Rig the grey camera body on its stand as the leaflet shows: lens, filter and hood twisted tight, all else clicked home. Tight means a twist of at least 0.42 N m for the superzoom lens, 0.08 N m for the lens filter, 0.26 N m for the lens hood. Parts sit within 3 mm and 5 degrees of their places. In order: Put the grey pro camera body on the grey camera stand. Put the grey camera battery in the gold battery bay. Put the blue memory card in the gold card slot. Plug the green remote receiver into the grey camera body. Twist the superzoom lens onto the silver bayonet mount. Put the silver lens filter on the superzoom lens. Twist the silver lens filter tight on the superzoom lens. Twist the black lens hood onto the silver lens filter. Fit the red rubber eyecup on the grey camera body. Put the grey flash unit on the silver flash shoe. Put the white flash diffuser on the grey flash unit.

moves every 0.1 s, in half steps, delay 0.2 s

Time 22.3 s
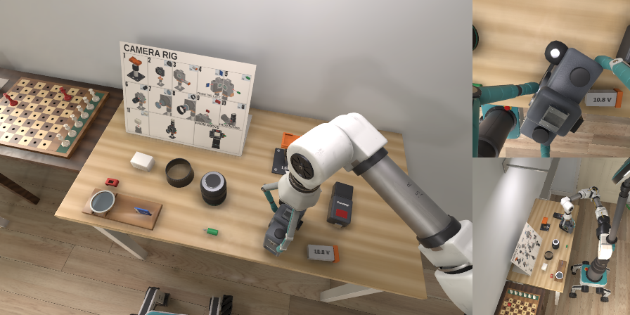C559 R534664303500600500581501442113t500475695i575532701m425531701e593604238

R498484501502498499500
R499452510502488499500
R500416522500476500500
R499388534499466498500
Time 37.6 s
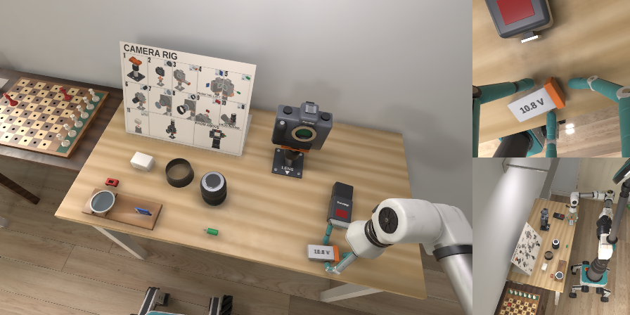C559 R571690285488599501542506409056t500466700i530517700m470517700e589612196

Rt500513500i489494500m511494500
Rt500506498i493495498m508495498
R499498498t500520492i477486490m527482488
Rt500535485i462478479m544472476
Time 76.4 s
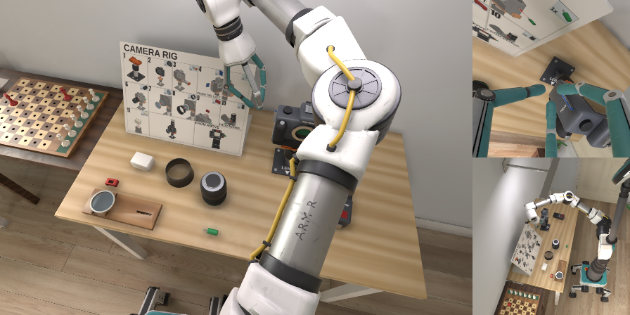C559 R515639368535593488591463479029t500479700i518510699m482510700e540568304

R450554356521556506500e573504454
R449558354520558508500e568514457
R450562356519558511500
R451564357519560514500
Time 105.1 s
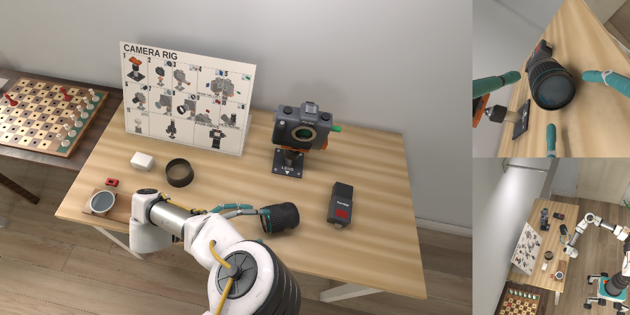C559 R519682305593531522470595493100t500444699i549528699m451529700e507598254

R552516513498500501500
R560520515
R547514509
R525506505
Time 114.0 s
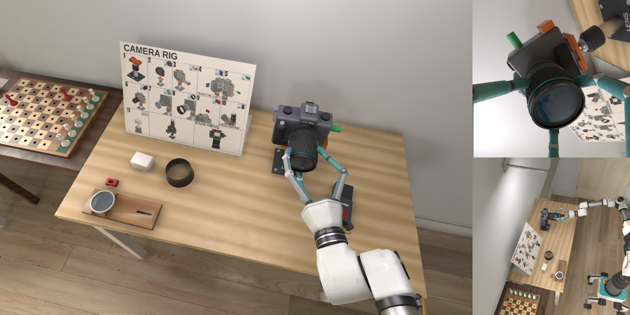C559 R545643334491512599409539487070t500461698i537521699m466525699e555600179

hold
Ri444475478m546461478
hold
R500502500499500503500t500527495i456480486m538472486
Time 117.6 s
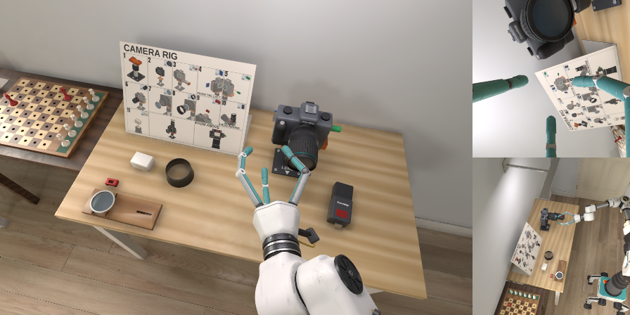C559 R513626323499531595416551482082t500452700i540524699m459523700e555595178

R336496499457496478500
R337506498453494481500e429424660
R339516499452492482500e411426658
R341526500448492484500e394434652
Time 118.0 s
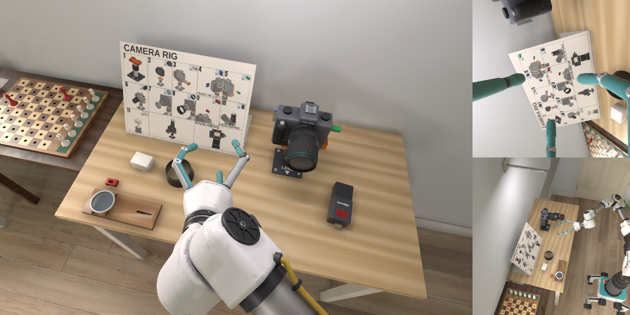C559 R485626322504552585423556469085t500451700i542525700m457524700e547584206

R344536500447490485500
R348544503446488488500
R351554503446486491500
R355564505443484494500e369506614
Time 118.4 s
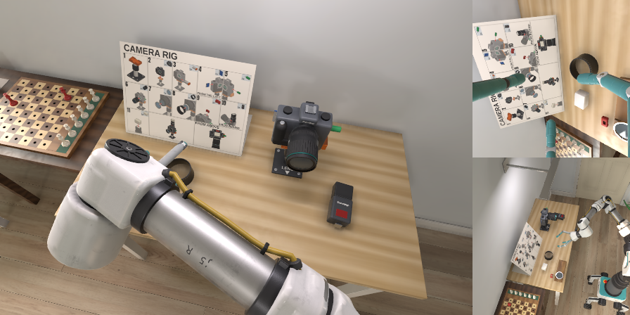C559 R455633321506578563431548446085t500451700i542525700m457524700e527574232

R359572505445484496500e365522604
R365580506444484499500
R369588505445484501500
R379600506447484504500
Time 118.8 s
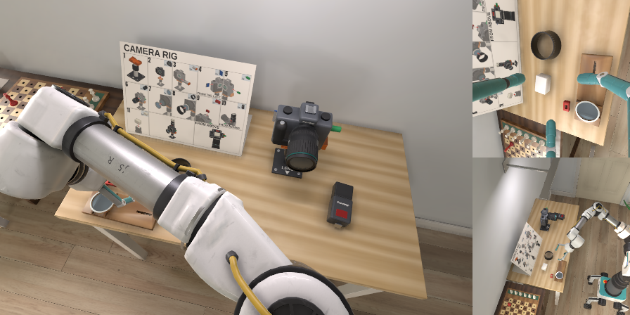C559 R430647321504594533438529427085t500451700i542525700m457524700e504576252

R391608505453486505500
R421598504464490504500
R452578501479494502500
R480546499
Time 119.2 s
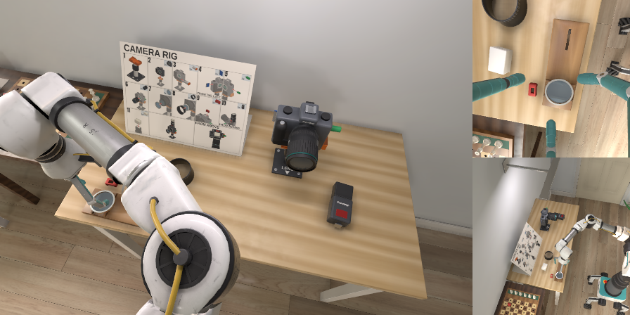C559 R413663320501600506444506417085t500451700i542525700m457524700e482590263

hold
R496504498501500502500
hold
hold
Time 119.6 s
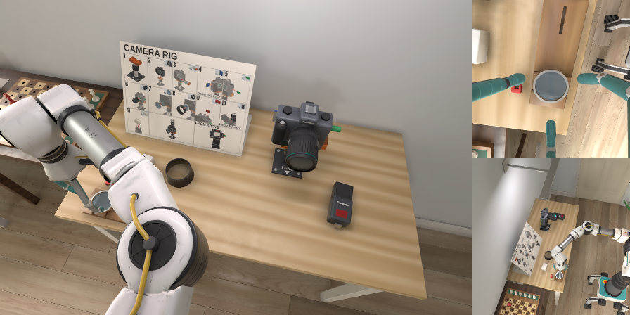C559 R409671320500600500445500416085t500451700i542525700m457524700e479594264

hold
hold
R499498498
R501498497
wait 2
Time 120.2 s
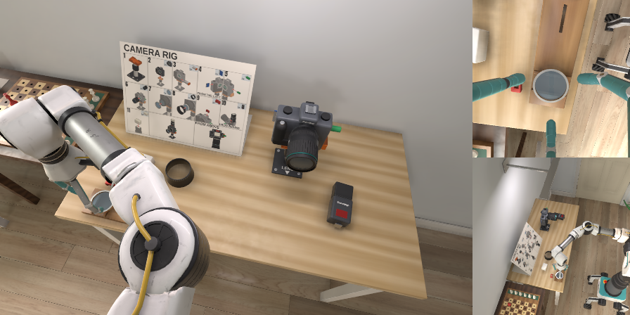C559 R409671320500600500445500416085t500451700i542525700m457524700e479594264

hold
R488518501
R482540502
R481562501
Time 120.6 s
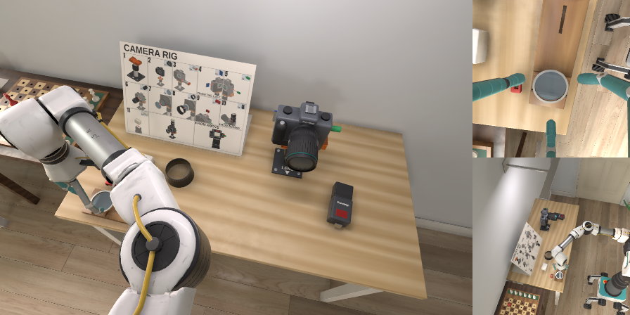C559 R409672320499600500445500416085t500451700i542525700m457524700e479594264

R488568501
R496560501
R499544498
R499524498502500499500
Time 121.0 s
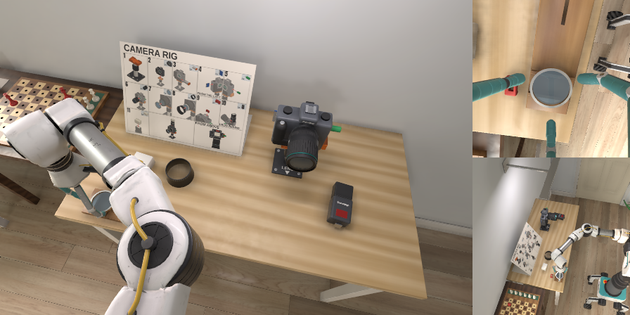C559 R407683320500600500445500416085t500451700i542525700m457524700e476600265

R498510497
hold
hold
hold
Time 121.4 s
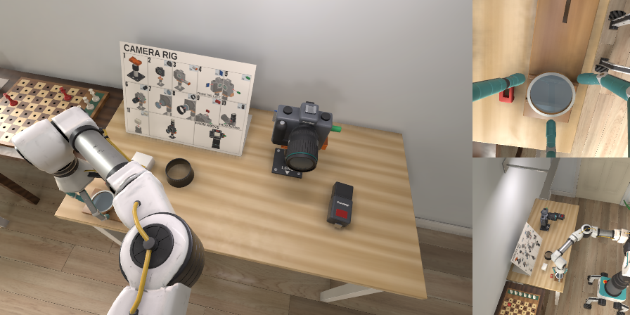C559 R407686320500600501445501416085t500451700i542525700m457524700e476602265

Rt500506500i495497500m505497500
Rt500511500i491494500m510495500
Rt500512500i490494500m511494500
Rt500503500i497498500m503498500
Rt500510498i487492497m513493497
Rt500520495i475485493m525486493
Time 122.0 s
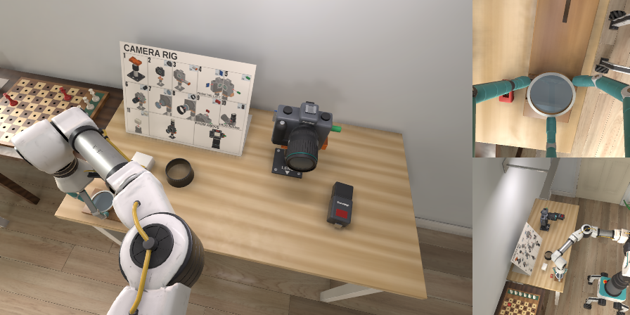C559 R407686320500600501445501416067t500461700i535520700m465520700e476602265

Rt500526493i467481490m532481490
hold
R499486498
R499466498t500523495
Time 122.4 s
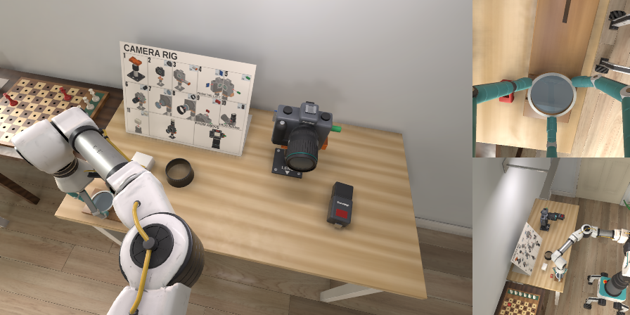C559 R407686320500600501445501416063t500463698i534520699m467520699e476602265

R499454498
R497458499
R497472499
R497484499
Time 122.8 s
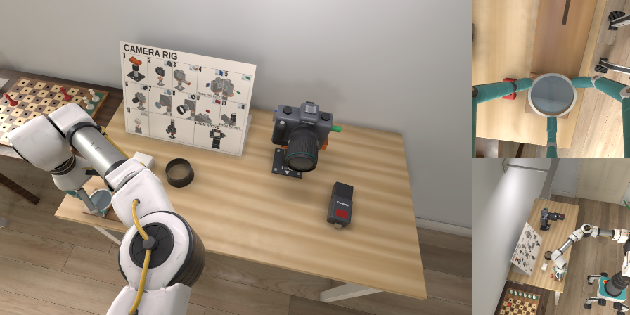C559 R407681320500600501445501416063t500464698i534520699m467520699e477599265

hold
hold
hold
R554478495511486512500
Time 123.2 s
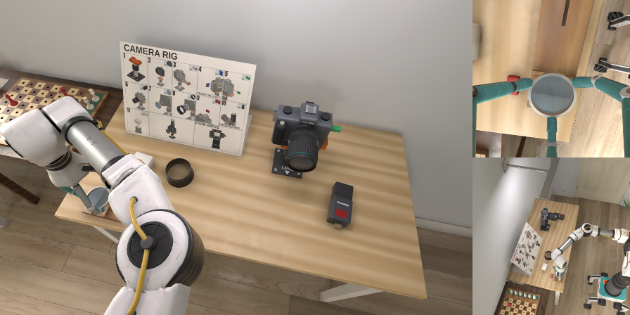C559 R407679321500600501445501416063t500464698i534520699m467520699e476598265

R609460490524474525500
R655444488537466533500
R666444486544462533500
R663446485546462529500
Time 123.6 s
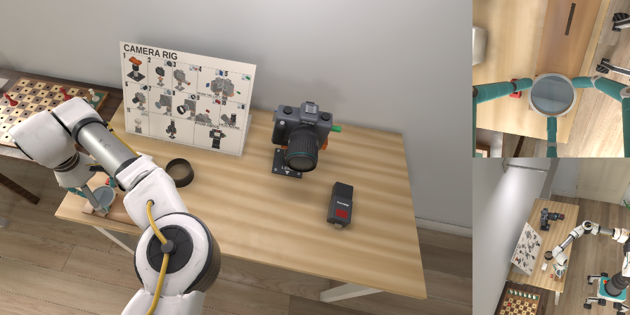C559 R417675321492599508453504412063t500464698i534520699m467520699e500597258

R663450485550462524500
R660452487553464518500e664532331
R660454487558468512500
R658454488561470505500
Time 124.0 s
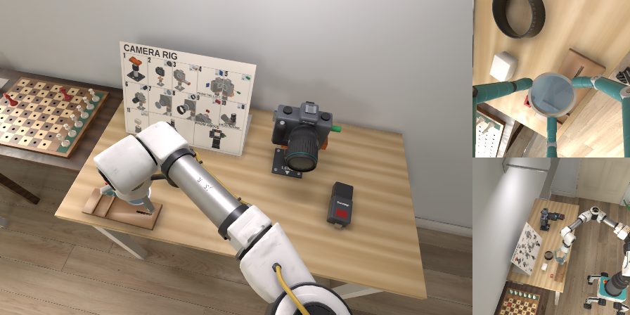C559 R444666320470590532472523407063t500464698i534520699m467520699e534602232

R657458487565474500500
R658458488567476492500
R657462487569482485500t500522495i467482490
R653462487571488477500
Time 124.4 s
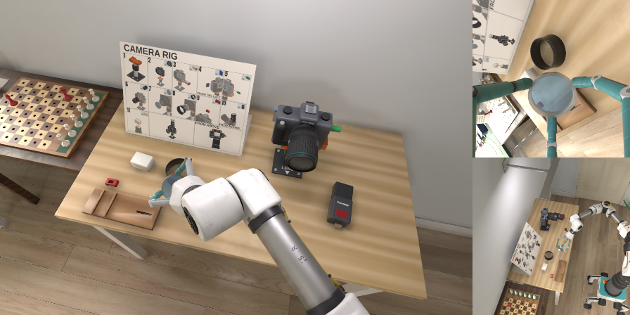C559 R475656319460570559488560421063t500464698i534520699m467520699e551607201

R646466489572494471500
R638470490569502463500
R628476490564508460500
R600480491551512464500
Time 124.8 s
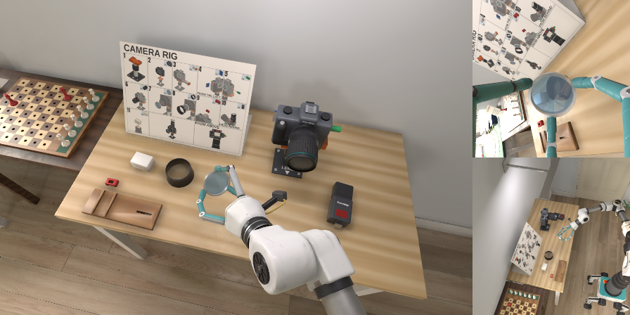C559 R498650319464550579502585447063t500464698i533521699m467520699e555609176

R573486495538514470500
R551488497529514476500e500484478
R539488498526514478500e501482487
R538486496527516475500i468480490m532482490e502484489
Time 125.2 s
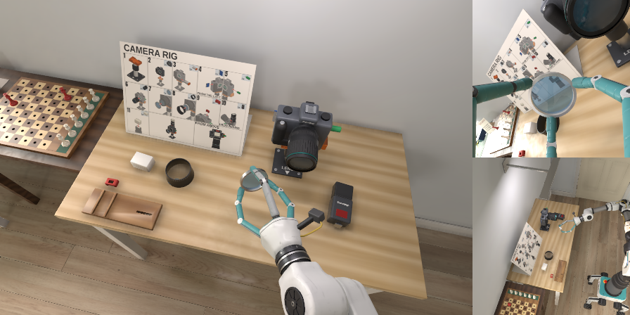C559 R519646318479530593519595474063t500464698i533521699m467520699e556608166

R547486495528522470500
R553492496527528465500
R561494498527536458500
R567496499527542453500
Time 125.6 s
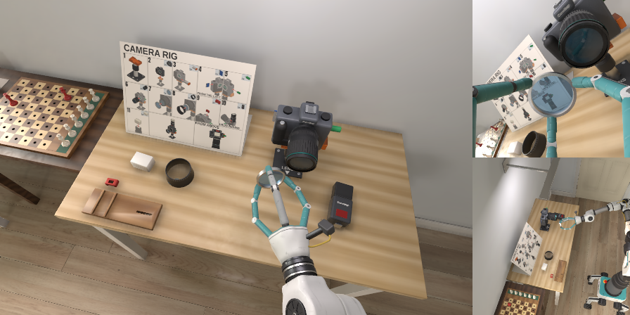C559 R528644318494517598533593486063t500464698i534520699m467520699e556606164

R557498510521540460500
R541498526516528473500
R522498529507516486500
hold
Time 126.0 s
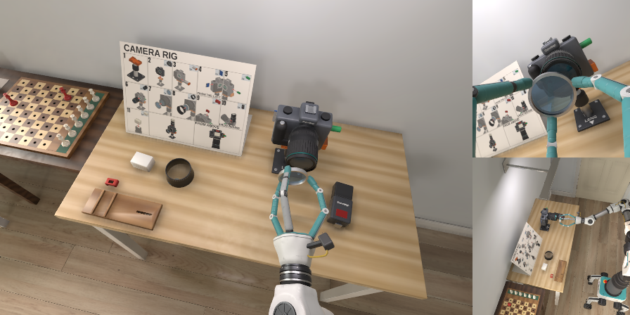C559 R539643319516504599550586488063t500464698i534520699m467520699e556609169

hold
R497496499i467482489m532481490
hold
hold
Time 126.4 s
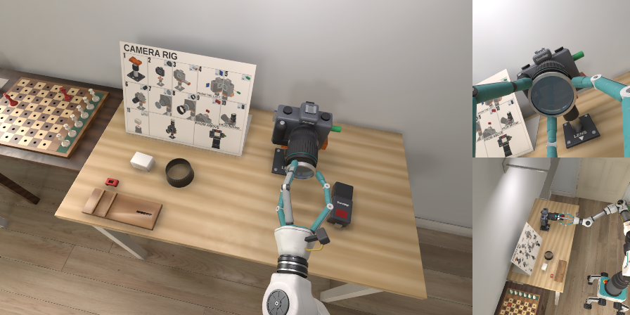C559 R542643322520502598553584488063t500464698i534520699m467520699e556610172

hold
hold
R496494498
hold
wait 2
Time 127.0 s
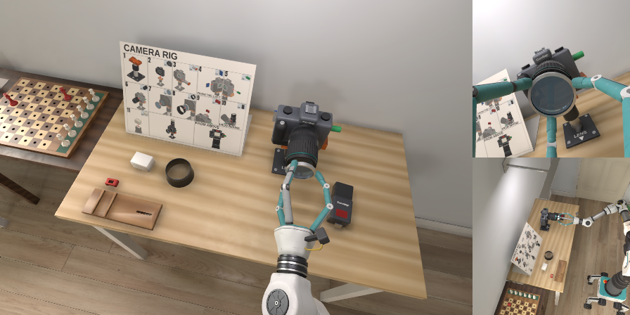C559 R542643322520502598553584488063t500464698i533520699m467520699e556610172

R499496510502500499500
R500496522
R501498526
R501498519
R498496508
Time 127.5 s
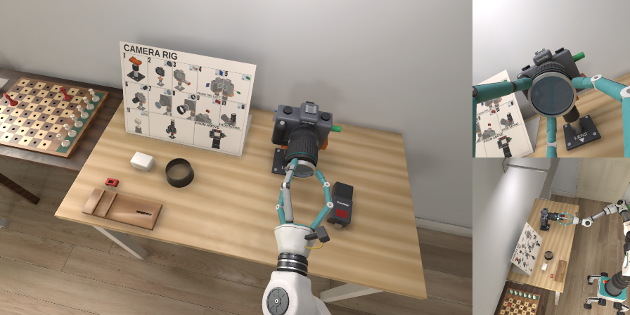C559 R542643325520501598553584488063t500464698i533521699m467520699e555610175

Ri468481491
hold
hold
R498496504510500544500
R498496504518500589500
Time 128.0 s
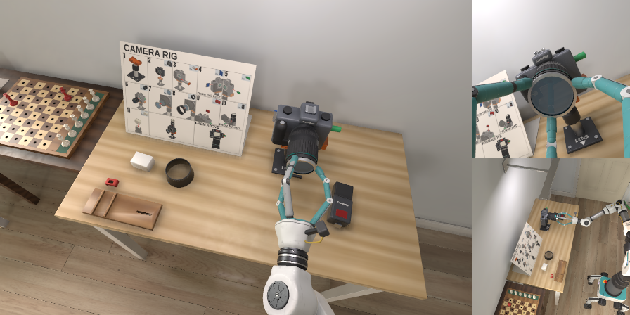C559 R543643326520501598553584488063t500464698i533520699m467520699e555610175

R498496504524502623500
R498494504525502632500
R498496504527502634500e500504500
R498496504528502635500
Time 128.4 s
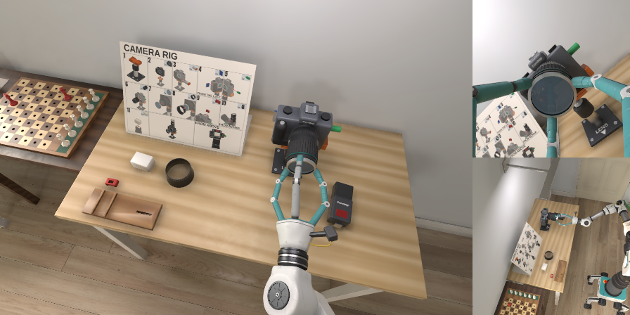C559 R543643326520501598507600498063t500464698i534520699m467520699e555612175

R496496505528502635500
R496496505526502636500i467483490m531481491
R496494505526502636500
R495494503528502635500
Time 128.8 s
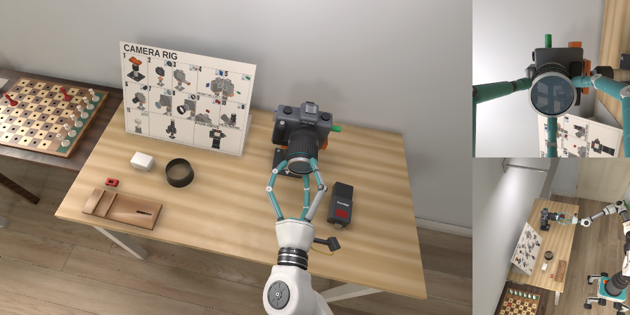C559 R543643326521501598434574513063t500463698i534519699m468520698e555613175

R495494503528502635500e498508501
R495494503528502635500
R495494503528500635500i466484490m530481491
R495494503527500634500
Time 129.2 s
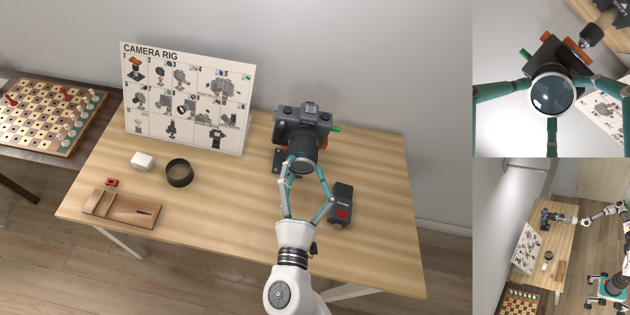C559 R543643326521502598402501521063t500463698i534519699m468520699e555615174

R495492503527502634500e500504500
R495492503525502635500
R495492503526502636500
R495492503528502635500
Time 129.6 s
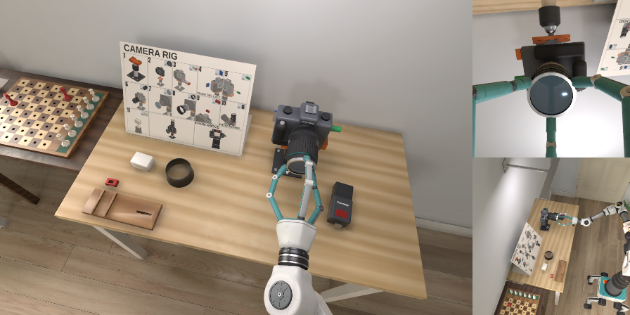C559 R543643326520502598432428515063t500462698i533519699m467519698e555616173

R496492505528502635500
R498492504527502631500
R497492502522500613500
R497492502519500593500i469484491m532484491e498504501
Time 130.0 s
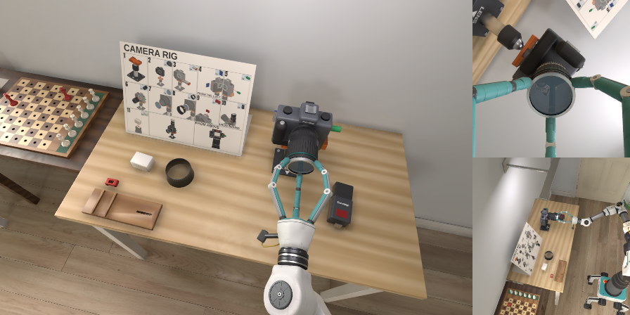C559 R543643326520502598515401499063t500462698i532519698m466518698e555618173

R497492502516500578500
R498492504513500566500
R498492504508500545500e498514497
hold
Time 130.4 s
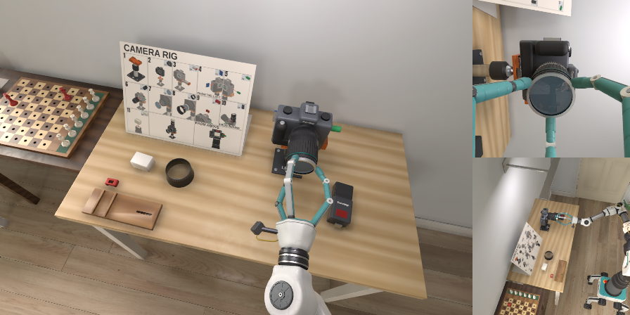C559 R543643326519502598557419490063t500462698i532519698m466518699e554619172

hold
hold
hold
R497496499
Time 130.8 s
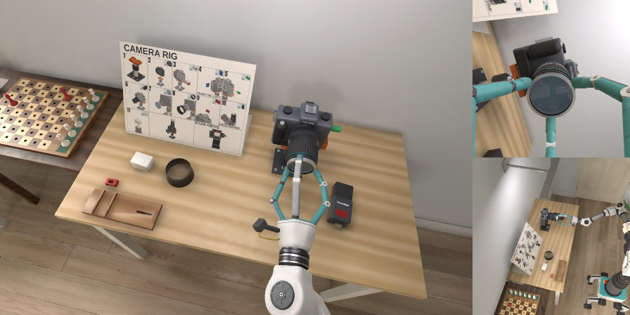C559 R543643326519502598568428488063t500462698i532519698m466519699e554620172

hold
R497496499
hold
R497496499
hold
Ri469482491m533484491
hold
Rt500521496i472484492m530485492
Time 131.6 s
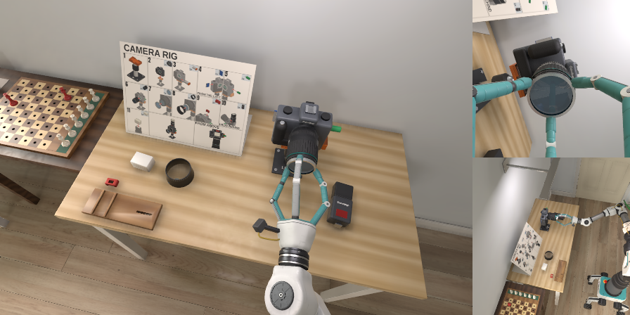C559 R543643326519502598568428488063t500462698i532519698m466519699e554620172

Rt500509499i487493498m513493498
Rt500499500i500501500m499500500
Ri500501500
Rt500499500i501501500m499501500
Rt500499500i501501500m499501500
Rt500497500i503502500m497502500
Rt500496500
Rt500497500
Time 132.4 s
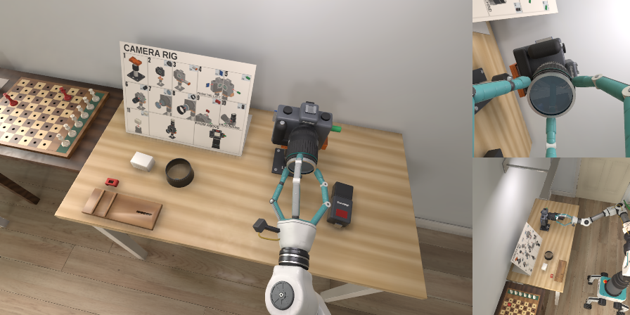C559 R543643326519502598568428488070t500459699i536521699m464521699e554620172

Ri502501500
Rt500499501
R496496498502500499500i501500501m499501501
R495498496e497516495
R497498495496502469500
R497498495487500427500
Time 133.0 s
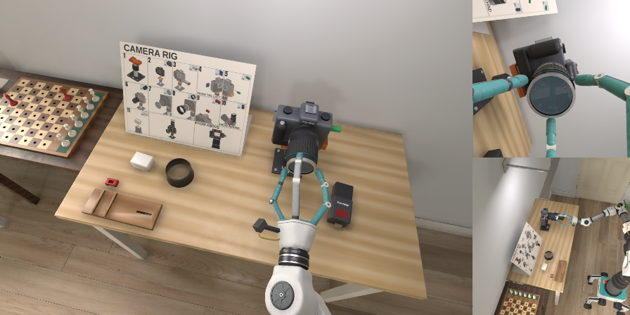C559 R543643326519501598568428487077t500455700i539522699m461523700e554620171

R496496498481500388500
R497496499475500372500
R497496499475500368500
R497494499475500368500
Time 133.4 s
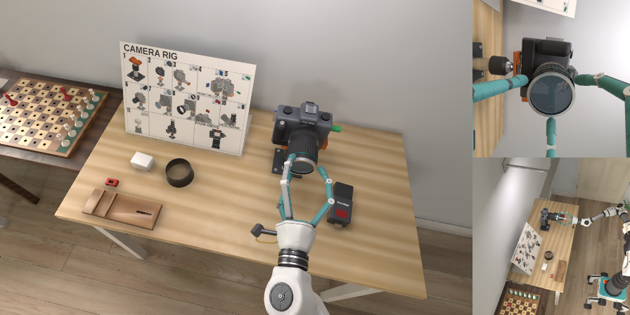C559 R543643325520501598521402496077t500455700i539522700m461523700e554621171

R496496498475500368500e503484505
R496496498473500366500
R497496499473500366500
R497496499473500366500
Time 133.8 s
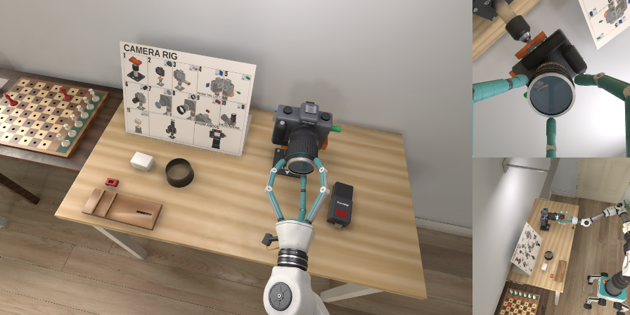C559 R543643325520501598446417512077t500455700i539522700m461523700e554619172

R497496499475500368500
R496496498475500368500
R496496498475500368500
R498496497475502368500e502488506
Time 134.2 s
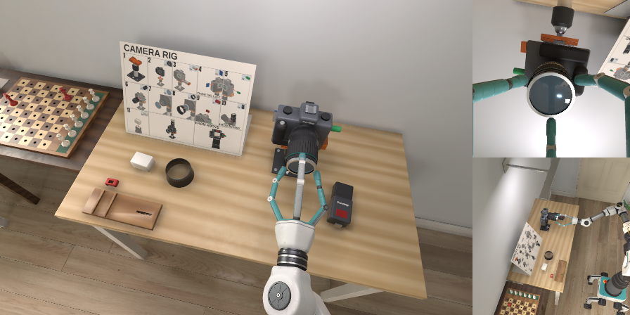C559 R542643325520501598402492520077t500455700i539522700m461523700e555618173

R499496498475502368500
R497496499473500366500
R497498499473500366500
R496498498473500366500
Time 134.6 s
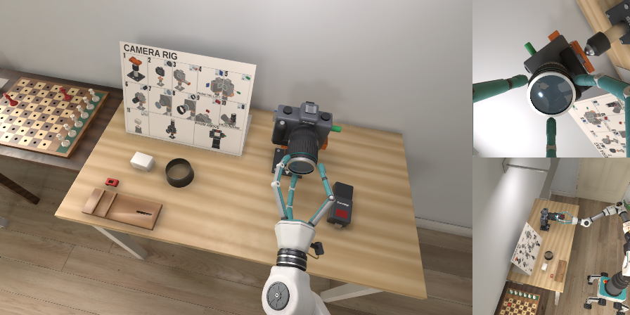C559 R543643325521500598421559517077t500455700i539522700m461523700e555616174

R497496499475500368500
R496496498475500368500
R499496498475500368500e501488504
R499496498475500368500
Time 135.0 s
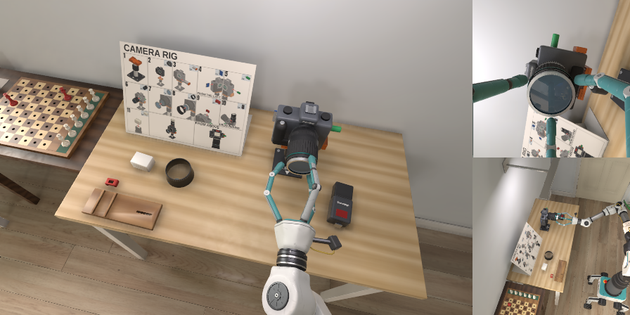C559 R542643325520500598487599503077t500455700i539522700m461523700e555615174

R497496499473500366500
R496496498473500366500
R496496498473500366500
R496496498475500368500
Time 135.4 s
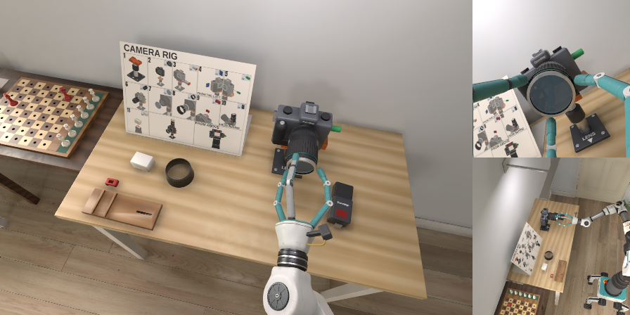C559 R543643326520500598561578488077t500455700i539522700m461523700e555613174

R497496499475500368500
R497496499475500368500e502486506
R497496499475500368500
R497494499475500368500
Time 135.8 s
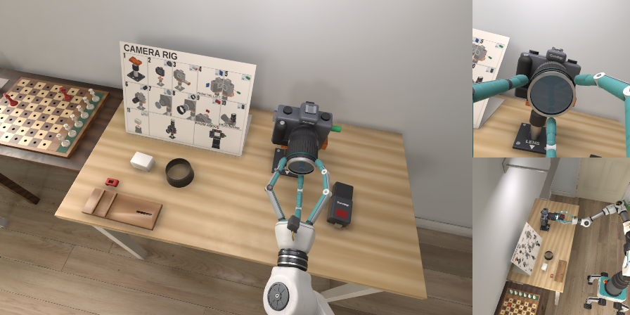C559 R543644325520500598598509480077t500455700i539522700m461523700e555612175

R498496497480500398500
R498498497487500441500
hold
hold
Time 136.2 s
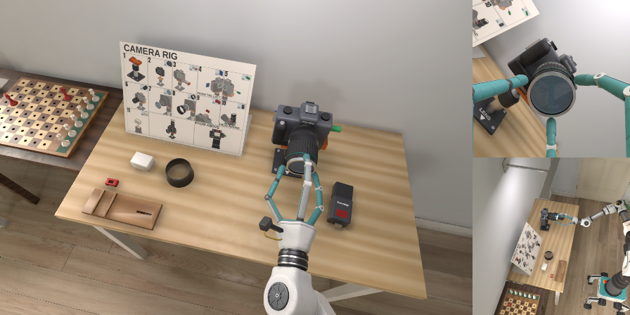C559 R543643325520500598583447483077t500455700i539522700m461523700e555611175

hold
Rt500501500i499499500m501499500
Rt500507500i494497500m506497500
Rt500510500i495498500m509495500
Rt500505500i495498500m504497500
Ri498498499m502499499
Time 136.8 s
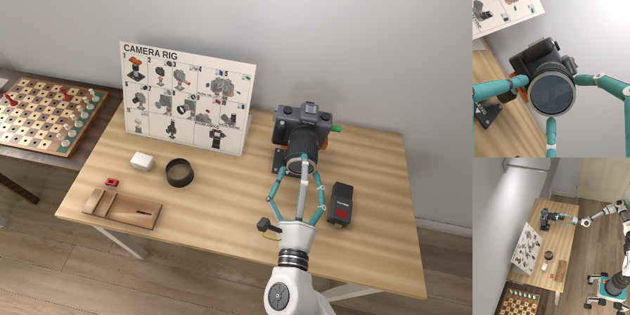C559 R543643325520500598582446484069t500459700i536521700m464521700e555611175

Rt500511498i485491497m514492497
Rt500521495i474484493m526485493
Rt500527493i467481490m533481490
R496496498501500502500
R496496498507500532500
R498494497515500577500
R498494497522500613500
